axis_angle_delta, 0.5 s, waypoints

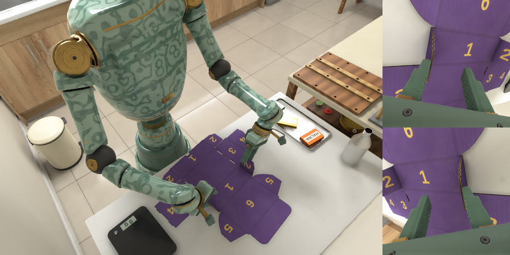R 479 -140 82, 1 53 -85, -1 -85 -53, 45. L 480 85 82, 0 -52 -85, 0 -85 52, 45. Base. Camera 768 -446 1001, -48 42 -77, 72 69 -7

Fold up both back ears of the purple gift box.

right position: 0.0 3.4 -2.8; rotation: 0.98 0.19 0.03 1.4; gripper: 2.5
left position: 0.0 -3.5 -2.9; rotation: 0.88 0.47 -0.09 0.8; gripper: 2.5
base: 0.0 0.0 0.0
